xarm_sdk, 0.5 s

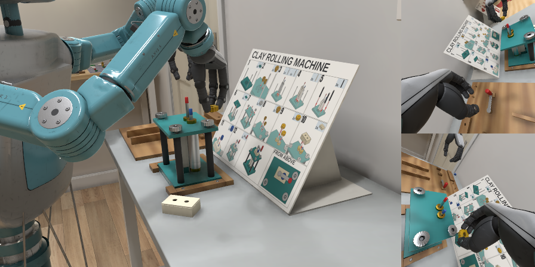R 585 -58 188, 0 0 -100, 39 92 0, 17, tips 15 29 124, 24 60 125, 7 61 125. L 447 301 193, -1 0 -100, -97 26 1, 25, tips 15 -27 125, 24 -67 125, 7 -67 125. Base. Camera 730 -923 393, -19 94 -29, 98 17 -8
right.set_servo_cartesian([585.4, -58.2, 188.5, -179.7, 0.1, 157.3])
right.set_gripper_position(150)
right.move_thumb(15.3, 28.7, 124.5)
right.move_index(24.2, 60.1, 125.1)
right.move_middle(6.7, 61.2, 125.5)
left.set_servo_cartesian([447.2, 301.4, 192.8, 179.7, -0.1, -105.1])
left.set_gripper_position(226)
left.move_thumb(15.5, -26.7, 124.6)
left.move_index(23.7, -67.0, 125.3)
left.move_middle(6.5, -67.3, 125.3)
base.move(0.0, 0.0, 0.0)

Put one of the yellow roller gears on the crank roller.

right.set_servo_cartesian([535.3, -5.1, 217.6, -180.0, 0.1, 136.6])
right.set_gripper_position(18)
right.move_thumb(15.6, 44.3, 120.4)
right.move_index(22.9, 53.2, 123.0)
right.move_middle(6.3, 52.9, 122.3)
left.set_servo_cartesian([447.4, 301.2, 192.6, 179.7, -0.1, -105.1])
left.set_gripper_position(228)
left.move_thumb(15.6, -26.4, 124.6)
left.move_middle(6.5, -67.1, 125.3)
